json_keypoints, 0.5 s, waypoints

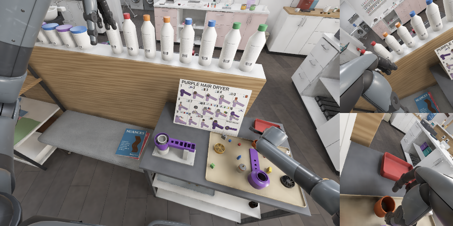R 601 -472 903, 2 -1 -100, 75 -66 3, 28, tips 17 16 123, 26 77 125, 6 44 75, -13 40 67. L 562 250 1471, 0 0 -100, -100 0 0, 96, tips 17 13 122, 29 -106 123, 6 -107 125, -18 -107 121. Base. Camera 128 8 1624, 66 7 -75, 10 -99 0
{"right": {"points": [598.4, -470.2, 1023.3, 583.1, -455.8, 902.8, 619.3, -487.6, 904.0], "thumb": [16.8, 15.8, 123.4], "index": [26.3, 77.4, 125.1], "middle": [5.6, 43.6, 74.8], "ring": [-13.1, 40.3, 66.6]}, "left": {"points": [561.6, 250.4, 1590.8, 503.6, 250.4, 1470.9, 619.6, 250.4, 1470.8], "thumb": [16.8, 12.6, 122.0], "index": [29.1, -106.0, 123.5], "middle": [5.6, -106.9, 124.6], "ring": [-18.0, -107.0, 121.0]}, "base": [0.0, 0.0, 0.000]}

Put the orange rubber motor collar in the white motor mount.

{"right": {"points": [598.2, -468.8, 1004.9, 584.8, -456.1, 884.4, 617.2, -484.5, 885.5], "thumb": [16.8, 19.9, 123.4], "index": [26.3, 73.4, 125.1], "middle": [5.6, 43.6, 74.9], "ring": [-13.4, 40.3, 66.4]}, "left": {"points": [561.9, 250.7, 1590.9, 503.8, 250.7, 1471.0, 619.8, 250.7, 1470.9]}}
